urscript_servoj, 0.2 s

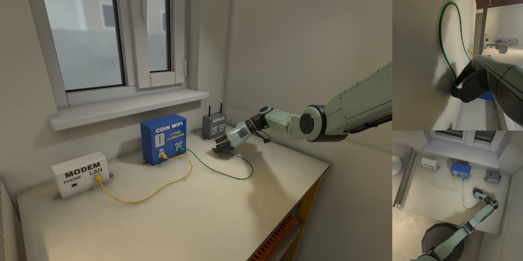R joints 27 41 38 58 -90 -164, 736 -104 17, 69 31 -65, -41 91 0, 0, tips 19 42 148, 21 70 150, 8 53 88, -13 48 79. Torso joints 643. Base. Camera 102 434 472, 77 -49 -40, -53 -85 3
servoj([0.4676, 0.7222, 0.6718, 1.0170, -1.5645, -2.8620])
rq_move(254)
set_thumb([0.019, 0.042, 0.148])
set_index([0.021, 0.070, 0.150])
set_middle([0.008, 0.053, 0.088])
set_ring([-0.013, 0.048, 0.079])
set_torso([0.643])
set_base([0.000, 0.000, 0.0000])

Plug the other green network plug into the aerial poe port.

rq_move(255)
set_thumb([0.021, 0.058, 0.143])
set_index([0.024, 0.054, 0.144])
set_middle([0.008, 0.053, 0.085])
set_ring([-0.013, 0.048, 0.076])
set_base([0.000, 0.000, 0.0003])
